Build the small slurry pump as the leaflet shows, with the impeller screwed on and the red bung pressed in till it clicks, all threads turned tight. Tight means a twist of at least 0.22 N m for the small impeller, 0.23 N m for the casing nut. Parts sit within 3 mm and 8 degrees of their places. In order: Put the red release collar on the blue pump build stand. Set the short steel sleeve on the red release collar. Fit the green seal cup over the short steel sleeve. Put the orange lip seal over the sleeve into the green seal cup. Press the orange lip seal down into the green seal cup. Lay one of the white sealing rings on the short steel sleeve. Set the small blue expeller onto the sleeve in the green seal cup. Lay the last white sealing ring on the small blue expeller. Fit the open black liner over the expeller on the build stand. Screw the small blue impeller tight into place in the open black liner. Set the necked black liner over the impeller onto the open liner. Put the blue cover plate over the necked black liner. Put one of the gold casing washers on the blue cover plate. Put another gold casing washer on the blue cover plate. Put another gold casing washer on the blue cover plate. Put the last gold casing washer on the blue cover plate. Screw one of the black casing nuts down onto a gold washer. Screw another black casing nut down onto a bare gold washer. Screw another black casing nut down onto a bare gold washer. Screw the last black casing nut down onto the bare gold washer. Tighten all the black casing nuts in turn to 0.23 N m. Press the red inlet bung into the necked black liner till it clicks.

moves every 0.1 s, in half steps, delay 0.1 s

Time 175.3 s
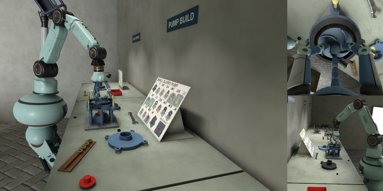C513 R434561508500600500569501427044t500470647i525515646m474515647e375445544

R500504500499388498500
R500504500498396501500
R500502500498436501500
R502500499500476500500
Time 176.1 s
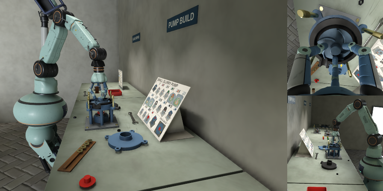C513 R434562508500600500600500501044t500470647i525515646m474515647e375445543

R500500500500504500500t500512500m510494500
R500500500500508500500t500505500i491495500m506496500
R502500499500516500500i499500500m501499500
R502500499500530500500t500508496i490495495m510494494
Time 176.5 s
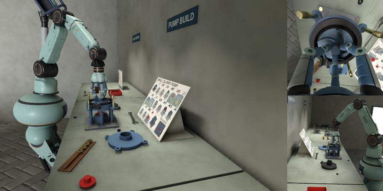C513 R434562508500600500600500496027t500479647i519511647m482511647e375445543

R500502500500546500500t500517492i481490489m519488488
R500500500500552500500
R500500500500554500500i481491490m518489490
R500500500500554500500
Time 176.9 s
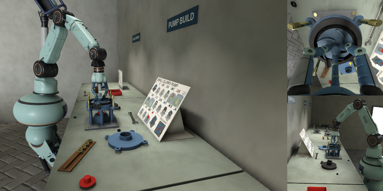C513 R434562508500600500593500463024t500481646i519510646m483510646e375445543

R500498500500552500500t500516492i480490489m518489489
R502500499500552500500m519488489
R502500499500554500500i479489488
R502498499500554500500t500518491i478489487m521487487
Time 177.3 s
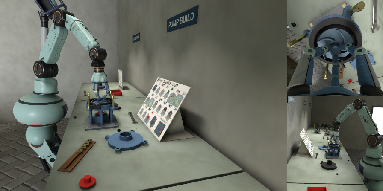C513 R434562508500600500571500430024t500481646i518510646m483510646e375445543

R501500497500552500500t500520489i476487485m523486485
R501500497502552499500t500521489i475487484m524485484
R499498498502554499500
R501498497500554500500
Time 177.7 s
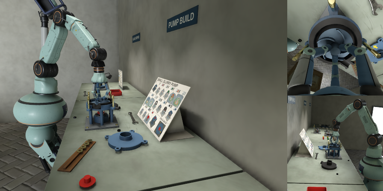C513 R434562508500600501538501407023t500481646i518510646m483510646e375445543

R501500497500552500500
R501498497500552500500
R501498497500552500500
R501500497500554500500
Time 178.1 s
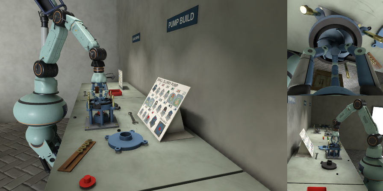C513 R434562508500600501499501400023t500481646i518510646m483509646e375445543

R501500497500554500500
R501498497500552500500
R501498497500552500500
R501500497497552499500
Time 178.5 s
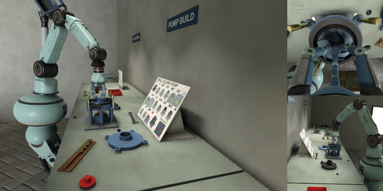C513 R434562509500600501460501408023t500481646i519509646m484510646e375445543

R501500497497552499500
R501500497500540500500
R500500496500526500500i472491484m521482485
R500498496500520500500
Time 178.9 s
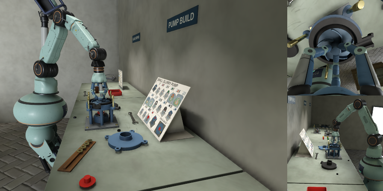C513 R434562509500600500433500426023t500481646i520506645m485512646e375445544

R500498496500518500500i471494484m520480485
R500500496500518500500
R500500496500518500500i470496484m518478485
R500498496500518500500
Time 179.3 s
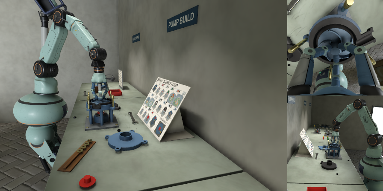C513 R434562509500600500423500436023t500481646i520505645m486513646e375445543

R500498496500520500500i469497484m518477485
R499500498500498500500
Rt501521489i469498485m517476485
hold
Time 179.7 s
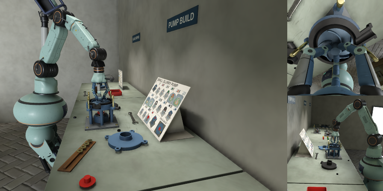C513 R434562509500600501421500439023t500481646i519506645m485513646e375445543

hold
Rt501521488i469498484m517475484
R500500500500502500500
R500500500500508500500
R499500498500514500500
Rt501521489i469499484m517473484
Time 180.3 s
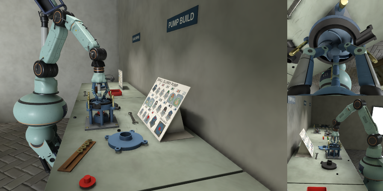C513 R435562509500600501419500441023t500481646i519507645m485512646e375445543

R500500500500506500500
hold
hold
Rt501513494i482495492m513484491
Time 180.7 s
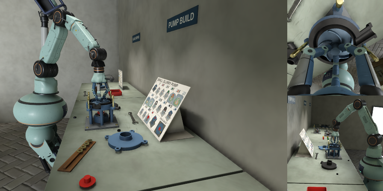C513 R435562509500600501418500443023t500481646i518509645m485512646e375445543

Rt500502499i497500499m502497499
Rt500498500i501501500m499501500
R499500498t500497500i503502500m497502500
Rt500492500i506505500m492503500
R500500500t500478500i518513501m479509500
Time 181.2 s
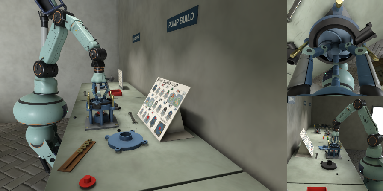C513 R434562508500600501417500444028t500478646i520509646m483514646e375445543

Rt500478500i516511501
Rt500485500m482507501
Rt500496500m489504500
Rm497501500
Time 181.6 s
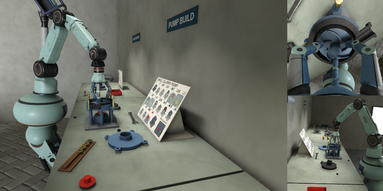C513 R434562508500600501417500444069t500456647i536520647m463522646e375445543

Ri500501500m501500500
Rm502499500
R500498500
R500492500
R500484500
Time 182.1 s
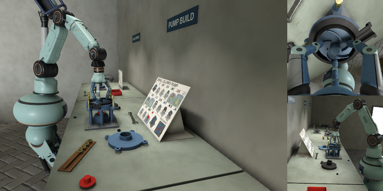C513 R434561508500600501417500444070t500457647i537521647m462522646e375445544

R498476501
R496466506500486500500
R490452520500456500500
R478452539500430500500
